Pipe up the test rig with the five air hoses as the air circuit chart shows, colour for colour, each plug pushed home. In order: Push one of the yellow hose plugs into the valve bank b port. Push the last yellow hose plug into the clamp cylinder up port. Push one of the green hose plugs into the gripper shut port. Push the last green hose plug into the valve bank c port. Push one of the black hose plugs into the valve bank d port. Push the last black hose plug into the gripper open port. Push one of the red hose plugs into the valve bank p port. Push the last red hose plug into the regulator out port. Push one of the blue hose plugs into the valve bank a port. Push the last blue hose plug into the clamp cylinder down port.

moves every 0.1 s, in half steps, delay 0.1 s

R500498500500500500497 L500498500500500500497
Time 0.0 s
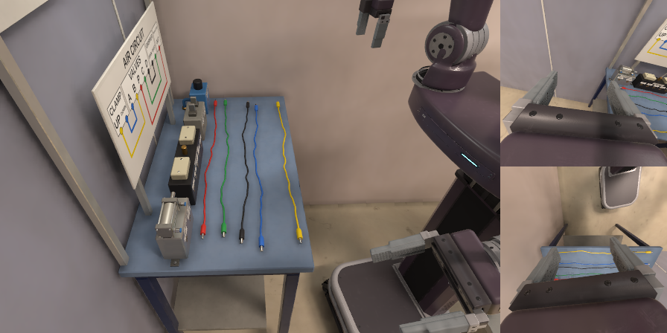C544 R595603496500600500521500402094e621501450 L549608298407536494493498600094e623524322

R480502499500512506500 L495494491517488505500
R451506499501532515500 L488488479542470510497
R431506497500544519497 L485484471560460514500
R425506497499548522494 L485484469564456518500
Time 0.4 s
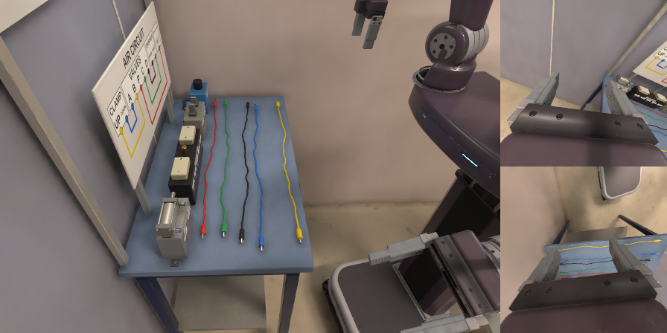C544 R586604496492600501502501400088e620501452 L546606294407533486476471593088e621524322

R427504497499548522500 L485486471564456519500
R430502495497548522500 L490486472563458522495
R433502492495548523500 L494486472562458525500
R437500491493548522495 L494486472563458526497
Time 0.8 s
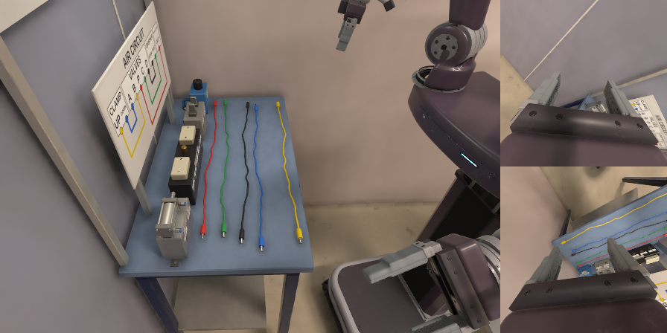C544 R571605495479598505466497406085e616502453 L544603288409529471459429557083e619524324

R440500492490548520500 L495488474561460529500
R440500492488548521497 L498490475562460531497
R441500489488548521500 L500490477560460532500
R443498489488548521497 L503492478561460533497
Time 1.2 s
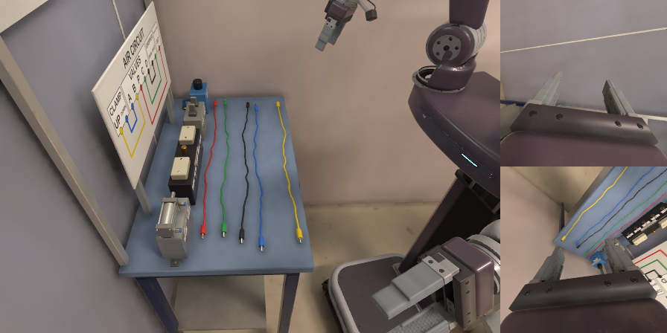C544 R558605493468594508436484424077e613503454 L542601282414527457468405505077e617523325

R449498488488548519500 L505494479560462536500
R452498490486548520500 L506494481558462537500
R454498489484548521500 L506494481557462539500
R455498488483546519495 L507496485555462542495
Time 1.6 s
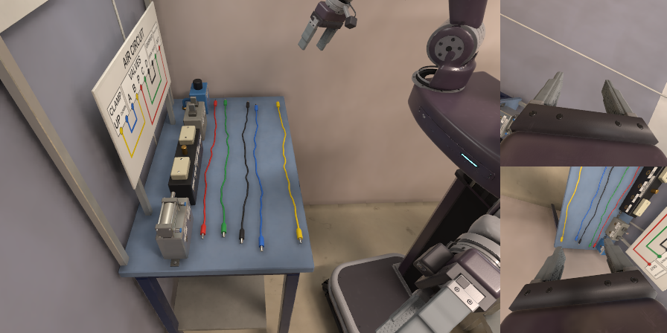C544 R547606491459590512417469453074e609504455 L543600278421526444499409459074e615523327

R457498488483546519500 L510498486556462544500
R459498487483546519497 L512498487554462544497
R463498486483548517500 L512500487552462545500
R466500487481548517500 L514502491553462547497
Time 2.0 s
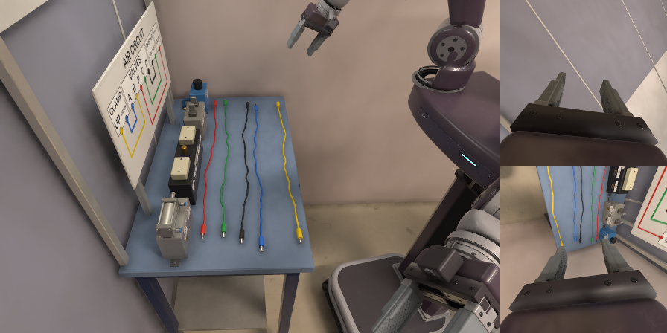C544 R538606489453587517412455488066e605505454 L545600275430526434541439432066e614523329

R467500486481546517500 L514504493551462548500
R470498487481546517495 L517504494547462549500
R474500486480546516500 L518504496545462550500
R476502485480546516497 L518504498546460552495
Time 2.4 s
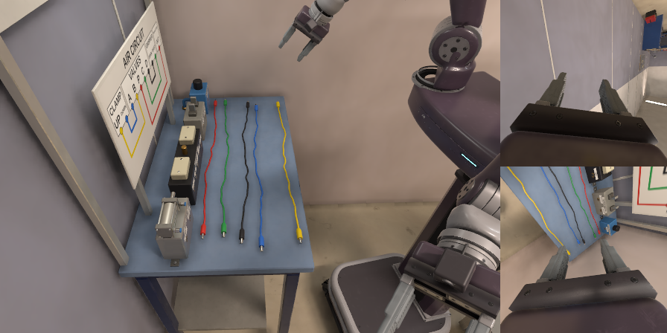C544 R531607486450584522420446525061e601507453 L548601274441529425575486435063e613524332

R480504486483546517500 L519508500546460552500
R482502485483546517500 L520510501544460552497
R486504484480544516500 L520510503540458554500
R488506485480544516495 L522510507539458554497
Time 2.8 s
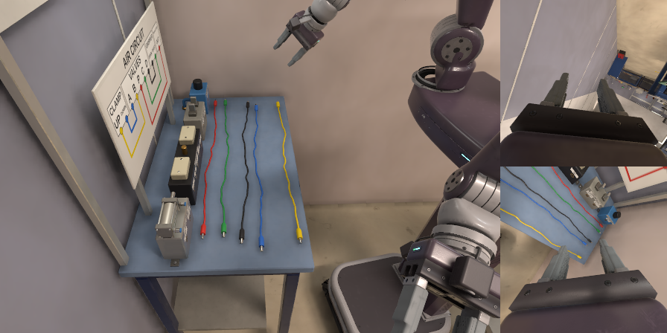C544 R527609483449581529441443558058e600510450 L552603274453534419586536465055e612524334

R491506486482546515500 L520512510539458554500
R493508486482546515497 L523512511537456557500
R496508484483544517500 L524514513535456556500
R500510483483546517500 L524514515535454556495
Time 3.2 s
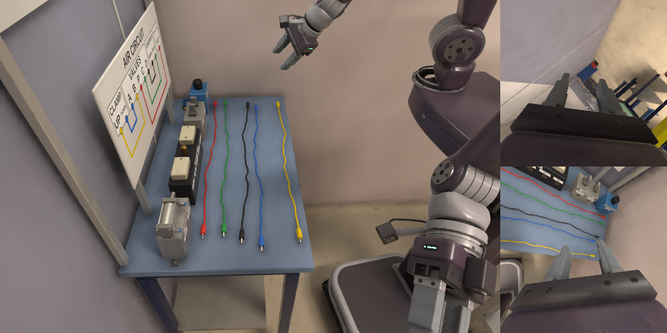C544 R525611480451580535472447580050e599514448 L556606276464540415567574506052e612524337

R502510482482546515500 L523514517532454554500
R503512484482546515495 L524516519530452555497
R507514483485546516500 L523518522528452556500
R508512482485548516497 L523518524527450556497
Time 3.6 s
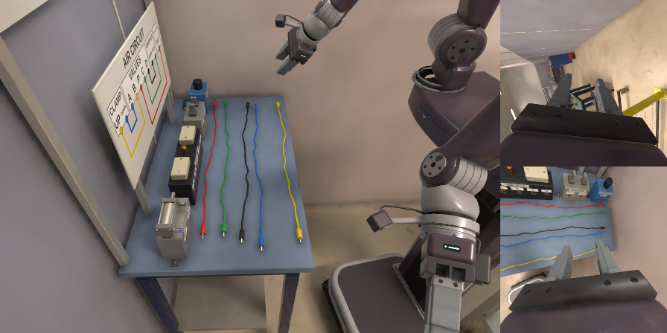C544 R525614476455579542508457590045e597517445 L561610280476547415524588542044e612525339

R513512483485546516500 L524518525526448554500
R517514481485546516497 L525518529523448553500
R519514481486548515500 L524518532521446554500
R520514480488548515497 L523518534521446554495
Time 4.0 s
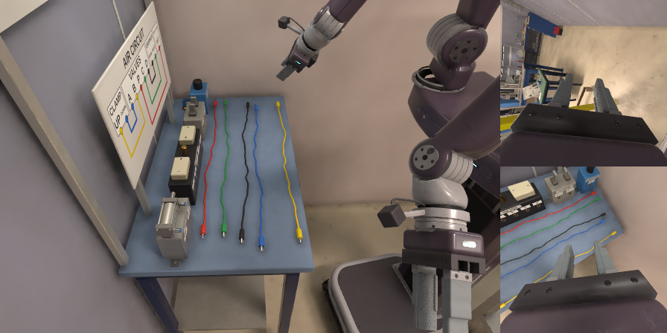C544 R528617472462579549544469584039e596520442 L565614286488555417469577556041e612526342

R523514481489548517500 L524520536519444553500
R525514480489548517497 L524520536518442551497
R531514478491548516500 L524520538518442549500
R532514478493548517497 L524518543516440550497e495498510
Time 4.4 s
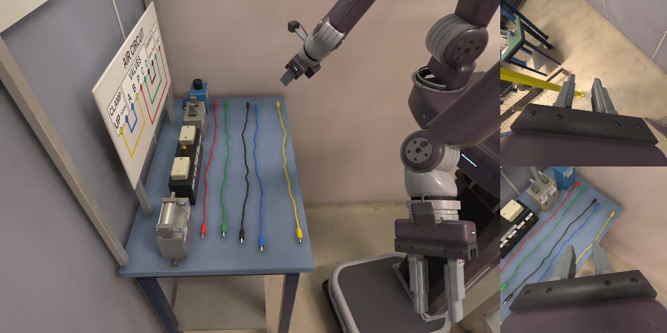C544 R533620468471578556575482564033e595523438 L570618294499564423423549541033e613527344

R534514477495548517500 L522518545513438548500
R539514478495548517497 L521520548512436547497
R541512477495548517500 L522520549512434545500
R543510478498550518500 L523518551509434543500
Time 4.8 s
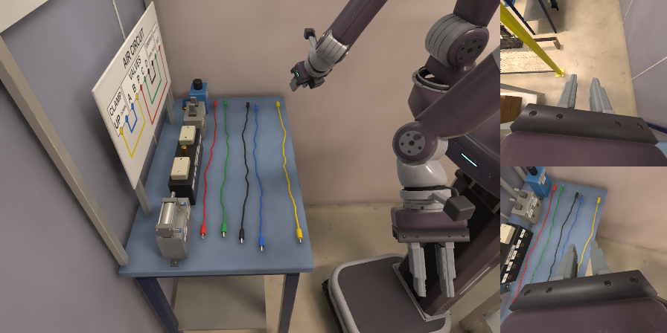C544 R540623463482576562594495534027e594526434 L574623304510572431401514500027e612527347

R534508483500538513500 L518512538507450531500
R516504492 L508504516505478513500
hold
hold
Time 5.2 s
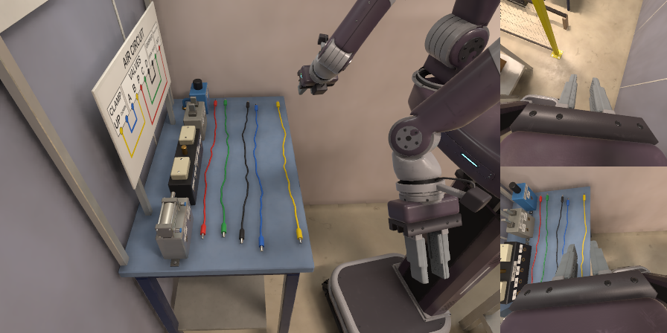C544 R545624461488575565598500517027e593527432 L576624309514575436402500478027e612528348

R503498501
hold
L504498501
R504496501 L506498500
hold
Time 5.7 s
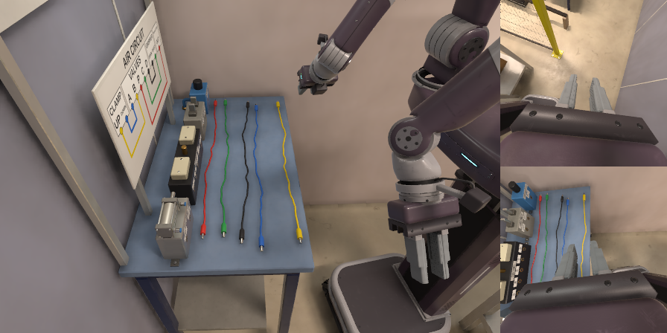C544 R545624461489575565598500518027e593527432 L576624309514576436402500478027e613528347

R504498501 L504498499
hold
hold
L503498501 B500499500
B502493497
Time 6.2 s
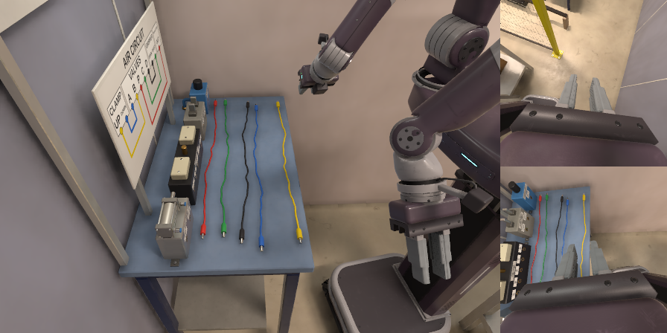C544 R545624461488575565598500518027e594527433 L577624309514576436402500478027e613527348

B505482492
B508470488
L496496512498500501500 B511459484
B513451480
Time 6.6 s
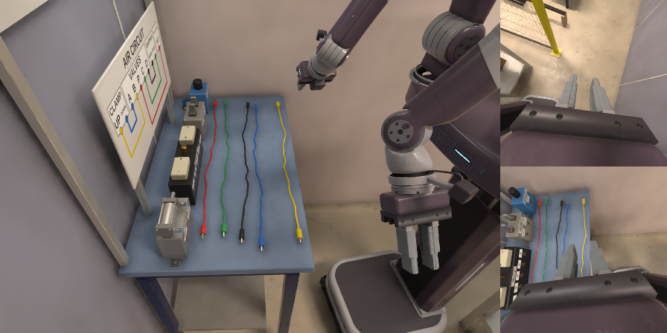C544 R543624471490575565599500515027e589527445 L571624319512576436402500481027e606527360

B515443476
B516439475
B516436474
B516439474
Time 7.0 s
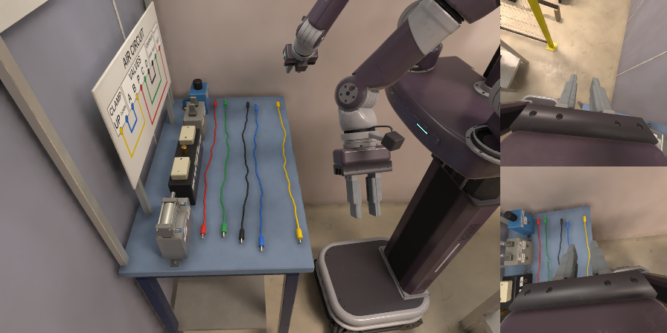C544 R537624503495575566600500508027e582527474 L554624349508576435401500488027e592527387

B515441475
B514447478
B512454481
B510463485
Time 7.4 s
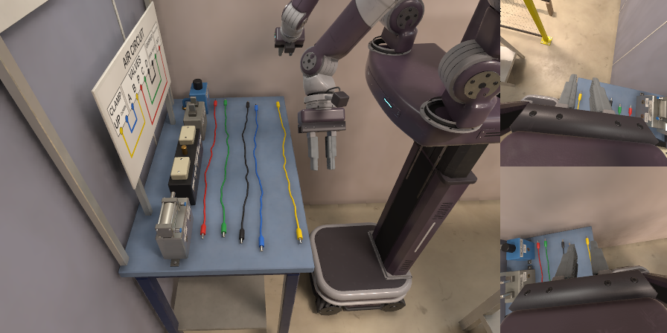C544 R534624534499576566600500501027e577527500 L540624379503575434400500495027e581527413

B507474489
B504487494
hold
hold
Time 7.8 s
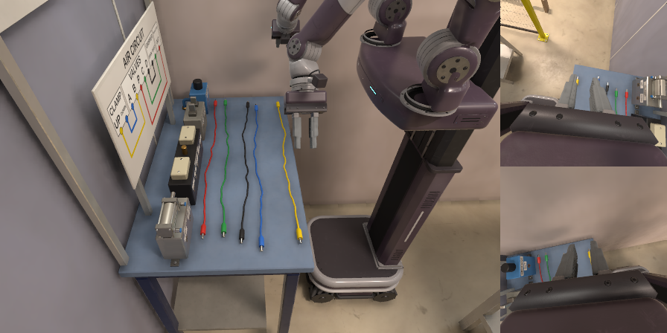C544 R533625546501576565600500498027e576526507 L535624391501575434400500498027e578527420

hold
hold
hold
hold
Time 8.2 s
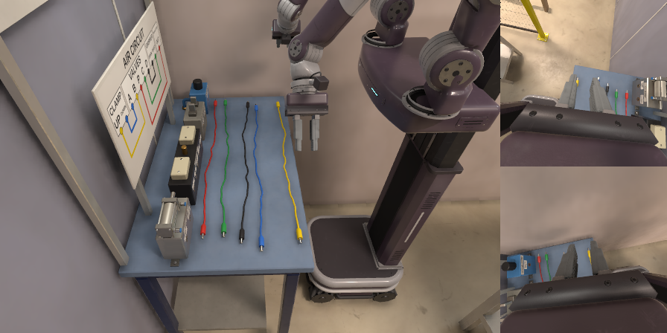C544 R533624544501575566600500498027e575527507 L535624390501576435400500498027e578527420

hold
hold
hold
E510496
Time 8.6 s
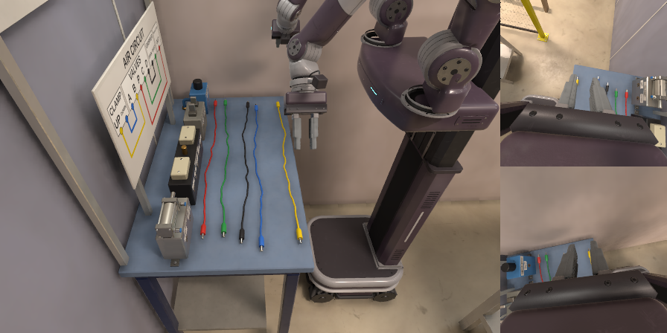C544 R533624545501575566600500498027e575527508 L535624390501575434400500498027e578527420

E536488
E568477
E595468
E604465
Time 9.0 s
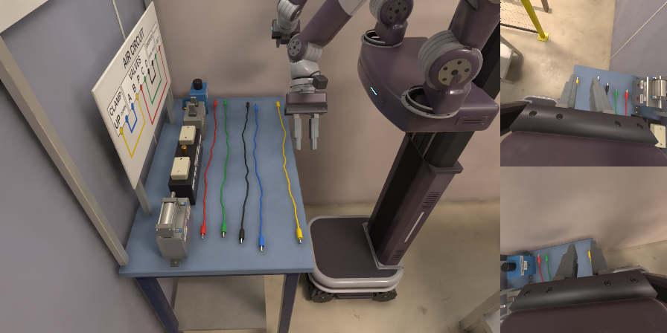C544 R533624545501575566600500498027e575527507 L535624390501575434400500498027e578527420

E592469
E561479
hold
hold
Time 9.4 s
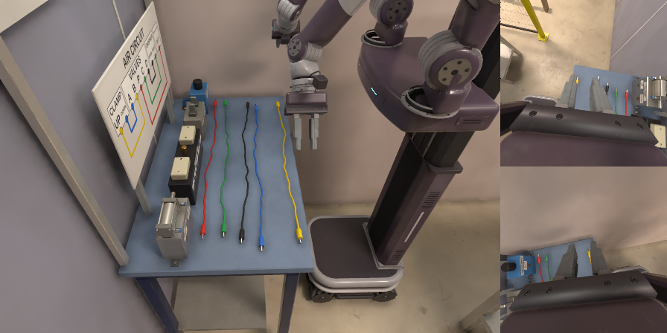C544 R533624545501575566600500498027e575527507 L535624390501576434400500498027e578527420

hold
hold
hold
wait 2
R502504500 L502502500
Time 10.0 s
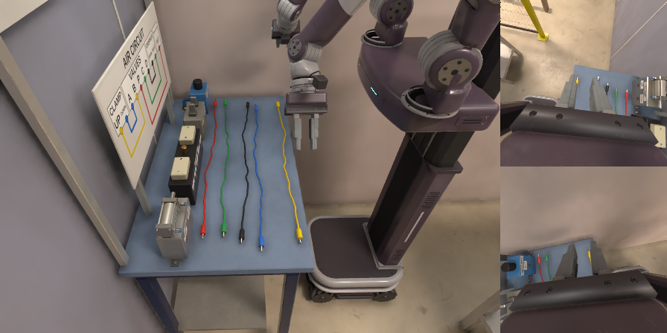C544 R533624545501575566600500498027e575527507 L535624390501575434400500498027e578527420

R502512500e500514500 L502512500e500514500
R502522500e502524500 L502524500e502526500
R502532500e502534500 L502532500e502536500
R502540500e500540500 L502540500e500540500
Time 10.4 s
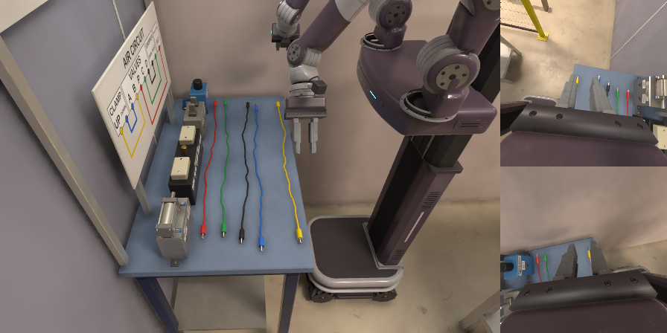C544 R533629545501575566600500498027e575531508 L535629390501575434400500498027e578532420

R502548500e496546500 L504548500e496546500
R502550500e496548500 L504550500e496546500
R502548500e498546500 L502548500e496546500
R502542500e500544500 L502542498e500544500
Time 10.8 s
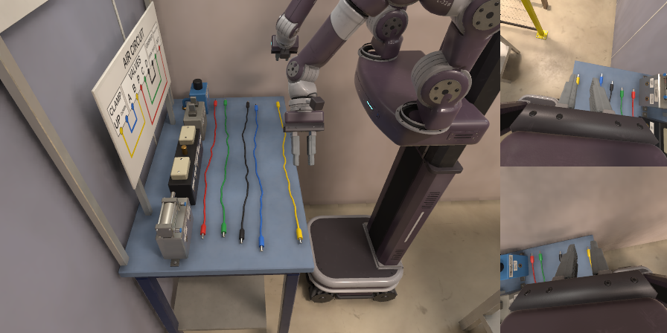C544 R533640545501575566600500498027e574542507 L535640390501575434400500498027e577542421

R504538500e502542500 L502538498e502542500
R504540498e502542500 L502540500e500542500
R502542498e500544500 L502542500e500544500
R502542500e500544500 L502542500e500544500
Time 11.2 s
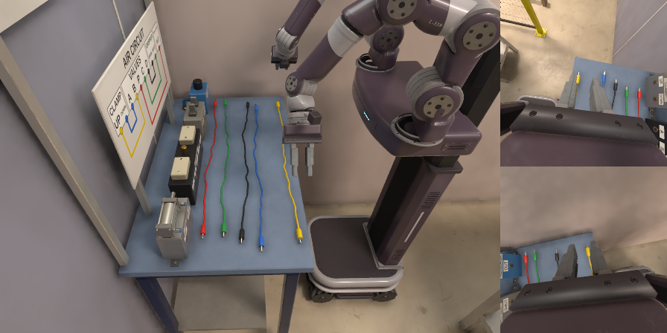C544 R533649545501575566600500498027e574551507 L535649390501575434400500498027e577552421

R502542500e500544500 L502542500e500544500
R502542500e500544500 L502544500e500544500
R502542500e500544500 L502544500e500544500
R502542500e500542500 L502542500e500542500
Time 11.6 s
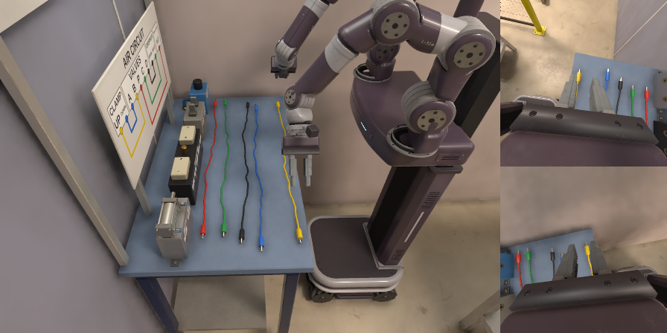C544 R533659545501575566600500498027e574561507 L535659390501575434400500498027e577561421

R502540500e502542500 L502538500e502540500
R502540500e500542500 L502538500e502542500
R502538500e500540500 L502538500e502542500
R502540500e500542500 L504540498e500542500
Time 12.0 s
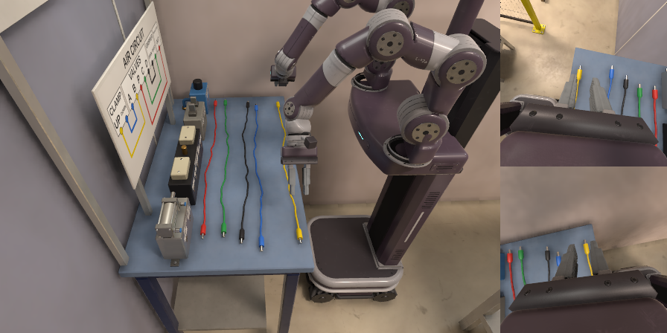C544 R533668545501575566600500498027e574570507 L535668390501575434400500498027e577571421

R502538500e500540500 L502540498e500540500
R504538500e500540500 L502540500e500540500
R502538500e502540500 L502538500e500540500
R502534500e504538500 L502532500e504538500
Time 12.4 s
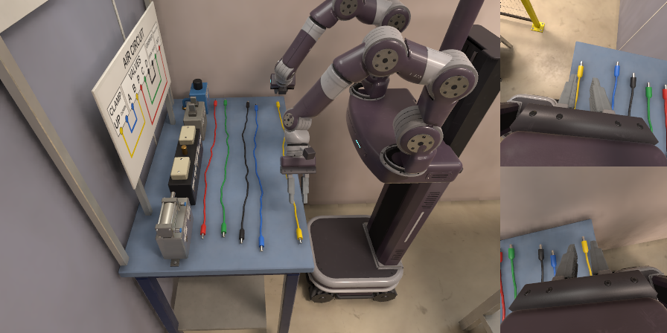C544 R533677545501575566600500498027e575578508 L535677390501575434400500498027e577579421

R502526498e506532500 L502526500e508534498
R502516498e504522500 L502516500e504522500
hold
hold
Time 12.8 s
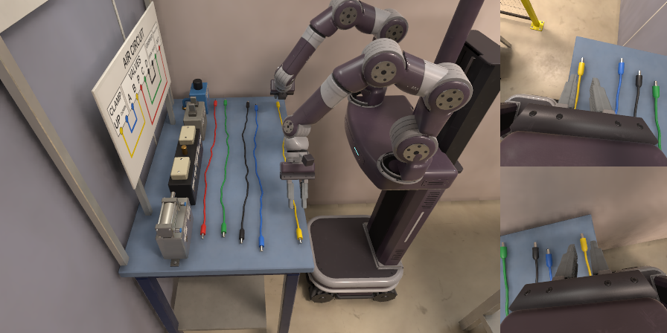C544 R533681545501575566600500498027e575583507 L535680390501575434400500498027e578584420

hold
hold
hold
R500524506500498500500 L506522480
R498550514500494500500 L509546462
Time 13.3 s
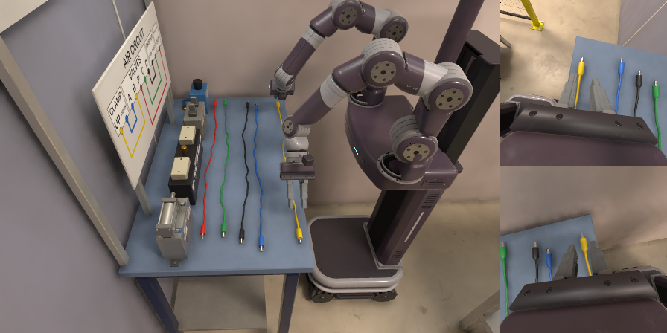C544 R533682545501575566600500499027e574584508 L535682389501576434400500498027e577585420

R498556518500492500500 L507554454
R498548518 L505548458
R502538518 L507540466
R502528518500498502500 L504530474
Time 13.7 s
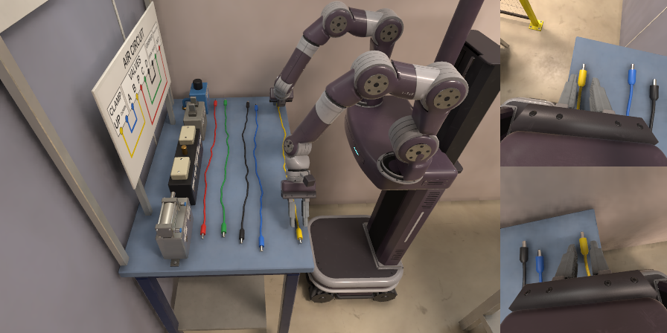C544 R532693549499575566600500502027e569591510 L536693380502576435400500498027e572591416

R502518512 L502520484
R502512506 L502514490
hold
L502504498500498500500
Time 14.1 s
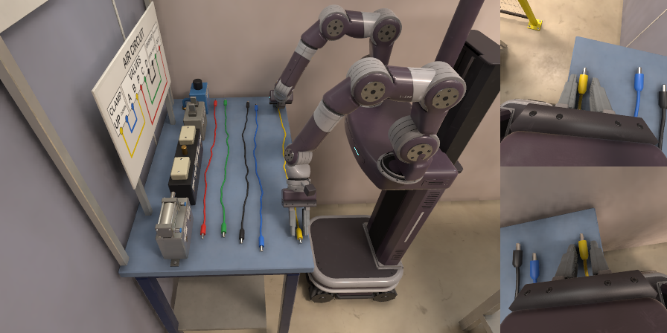C544 R532696551498575566600500503027e569593511 L536696378501576435400500498026e571593415

hold
R502504502500500500473 L500504498500500500473
hold
hold
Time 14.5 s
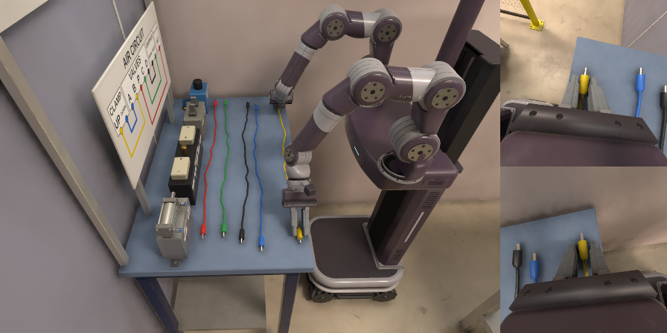C544 R533696551498575566600500502014e569593511 L537696378502576435400500497013e571593415

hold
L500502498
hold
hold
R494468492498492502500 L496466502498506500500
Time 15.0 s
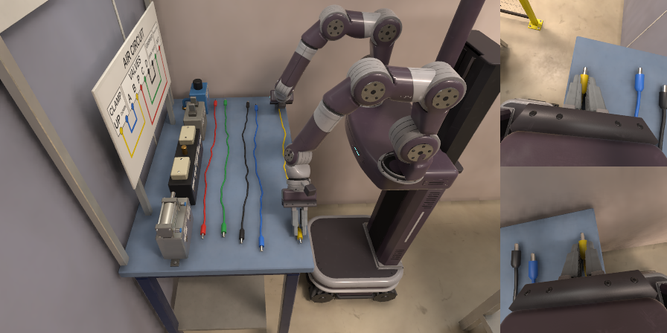C544 R533696551499575566600500502014e569593511 L537696378502576435400500497013e571593415

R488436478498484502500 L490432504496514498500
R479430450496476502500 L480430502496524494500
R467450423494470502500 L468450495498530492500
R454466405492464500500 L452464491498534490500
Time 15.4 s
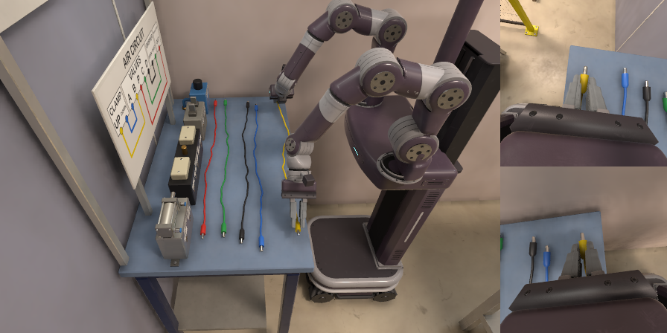C544 R529685544488577563599502516014e576584507 L533685378496575433401503510015e576585415

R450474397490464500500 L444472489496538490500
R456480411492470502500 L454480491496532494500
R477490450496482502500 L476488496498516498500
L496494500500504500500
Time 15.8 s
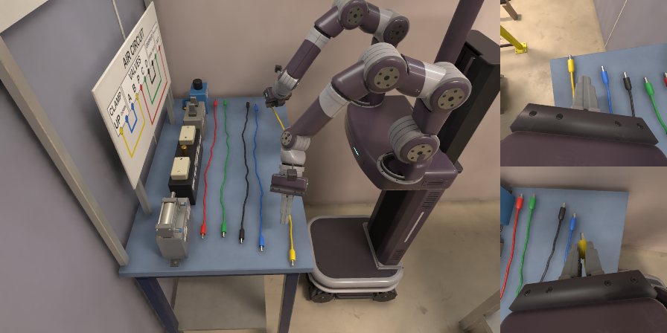C544 R519680525475579555593503538014e578581501 L523680376485574435406510533000e576584414

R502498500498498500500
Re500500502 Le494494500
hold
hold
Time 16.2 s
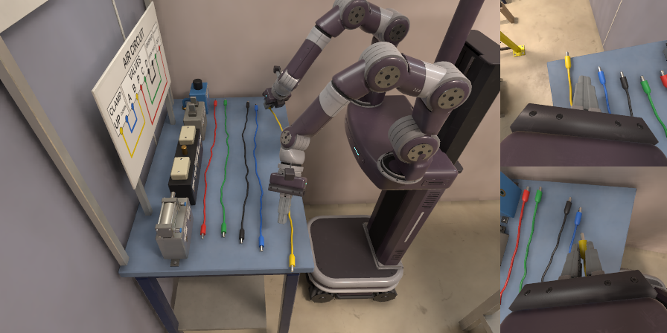C544 R519680525474580554592503539014e578581502 L523679376485574435406510533000e575583414

hold
L504498498500498502514
L518502486502486506500
L531506473502474510525
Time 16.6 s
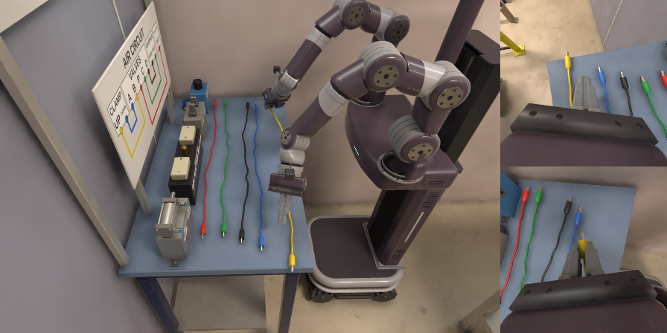C544 R519680525474580554592504539014e578581502 L523680376485574435405509532014e576583414

L537510465502466512500
L537510467502468512500
L524504478502480508500
hold
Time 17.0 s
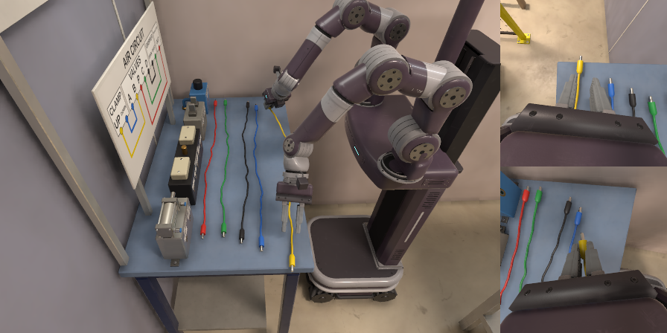C544 R519680524474580554592503539014e578581502 L530682369493574434401500510027e576584411

hold
hold
hold
hold
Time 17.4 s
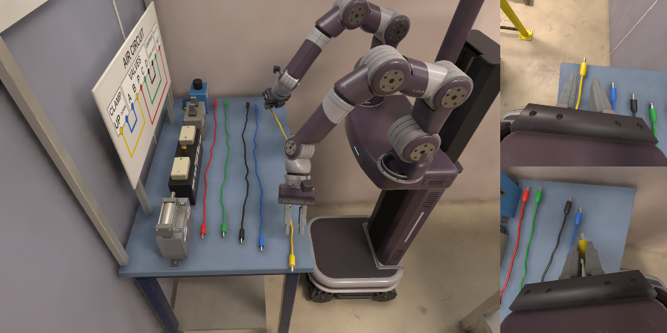C544 R519680524474580554592503539014e578581502 L530682369494575434400500509027e576584411

hold
L500498500
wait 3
L500520482
L499540464500498498500
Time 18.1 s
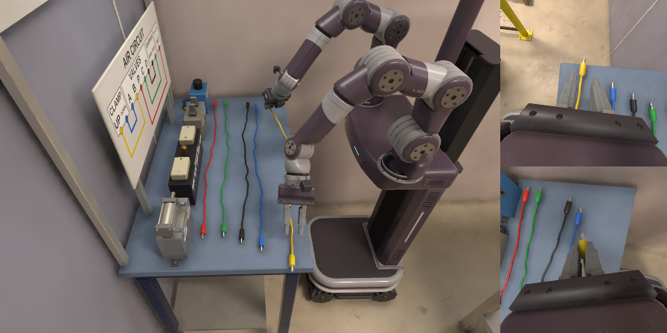C544 R519680525474580554592504539014e578581502 L530683367494575434400500509027e575585410

L499548456
L499544458
L501536468
L500526476
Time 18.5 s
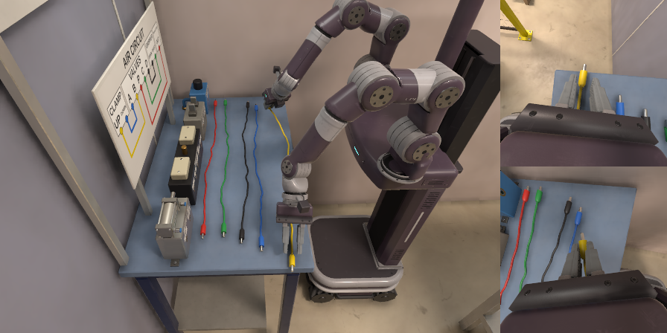C544 R519680524474580554592503539014e578581502 L529693359496575434400501508027e570592406

L500518486
L500512494
L502506498
hold
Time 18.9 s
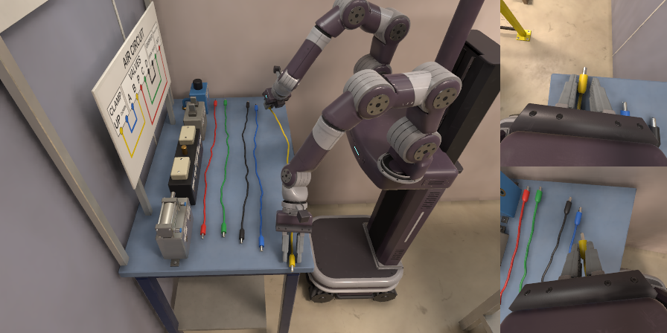C544 R519680524474580554592503539014e578581502 L529696357495575434400501508027e568594404

hold
hold
L502500500500500500473
hold
L502502498
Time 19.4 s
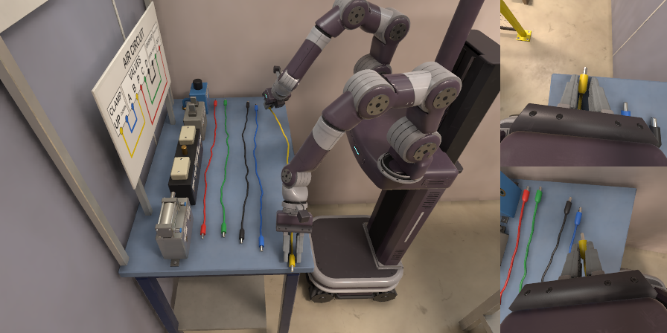C544 R519680525474580554592504539014e578581502 L529696357495575434400501508013e568595404

hold
hold
hold
R485492466498488500500 L498464504498506500500
R469488429494474500500 L492430510498514498500
